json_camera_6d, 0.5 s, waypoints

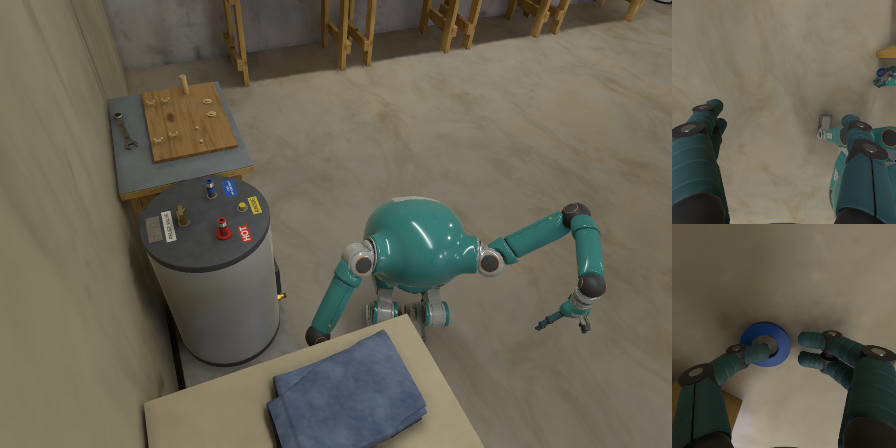R 105 781 2007, -3 69 72, 40 -65 64, 27, tips 0 -23 129, 12 22 131, -12 22 130. L 749 342 1539, -3 68 73, -100 -1 -3, 126, tips 0 75 145, 12 -74 147, -12 -74 147. Base. Camera 2001, 3 -69 -73
{"right": {"position": [0.105, 0.781, 2.007], "rotation": [-0.916, -0.310, 0.256, 0.400, -0.654, 0.642], "gripper": 0.027, "thumb": [0.000, -0.023, 0.129], "index": [0.012, 0.022, 0.131], "middle": [-0.012, 0.022, 0.130]}, "left": {"position": [0.749, 0.342, 1.539], "rotation": [0.016, 0.730, -0.684, -0.999, -0.007, -0.031], "gripper": 0.126, "thumb": [0.000, 0.075, 0.145], "index": [0.012, -0.074, 0.147], "middle": [-0.012, -0.074, 0.147]}, "base": [0.000, 0.000, 0.000]}

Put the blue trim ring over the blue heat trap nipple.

{"right": {"position": [0.105, 0.785, 2.012], "rotation": [-0.916, -0.309, 0.257, 0.401, -0.653, 0.642], "gripper": 0.028, "thumb": [0.000, -0.023, 0.129], "index": [0.012, 0.021, 0.131], "middle": [-0.012, 0.021, 0.131]}, "left": {"position": [0.749, 0.343, 1.539], "rotation": [0.016, 0.730, -0.684, -0.999, -0.007, -0.031], "gripper": 0.126, "thumb": [0.000, 0.075, 0.145], "index": [0.012, -0.074, 0.147], "middle": [-0.012, -0.074, 0.147]}, "base": [0.000, 0.000, 0.000]}
